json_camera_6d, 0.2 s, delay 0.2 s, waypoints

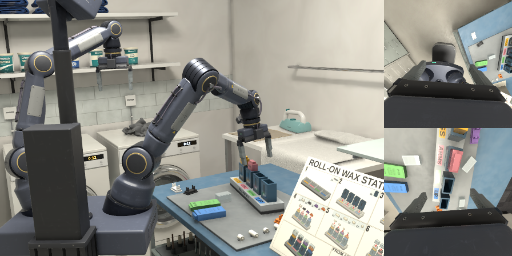R 246 113 1617, 18 97 14, 87 -22 45, 110. L -302 -161 1692, 4 98 20, 100 -3 -7, 110. Base. Camera 622, -4 -98 -20
{"right": {"position": [0.246, 0.113, 1.617], "rotation": [-0.468, -0.041, 0.883, 0.866, -0.220, 0.449], "gripper": 0.110}, "left": {"position": [-0.302, -0.161, 1.692], "rotation": [0.063, -0.199, 0.978, 0.997, -0.029, -0.070], "gripper": 0.110}, "base": [0.000, 0.000, 0.000]}

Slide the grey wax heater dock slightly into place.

{"right": {"position": [0.248, 0.162, 1.626], "rotation": [-0.247, -0.176, 0.953, 0.968, -0.093, 0.234], "gripper": 0.110}, "left": {"position": [-0.303, -0.160, 1.692], "rotation": [0.063, -0.199, 0.978, 0.997, -0.029, -0.070], "gripper": 0.110}, "base": [0.000, 0.000, 0.001]}
